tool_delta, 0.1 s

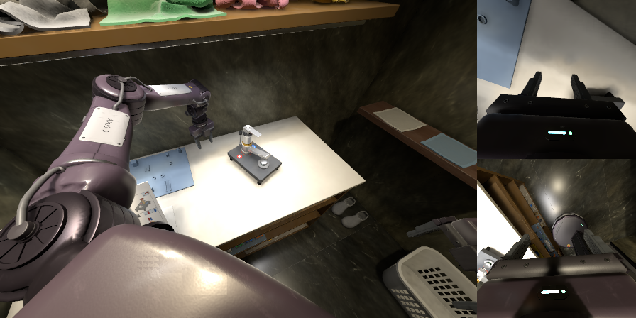R 408 391 42, 0 100 0, 3 0 -100, 110. L -174 578 592, 0 100 0, 73 0 68, 60. Base. Camera 685, 0 77 64, 100 0 0

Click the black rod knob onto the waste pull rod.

done
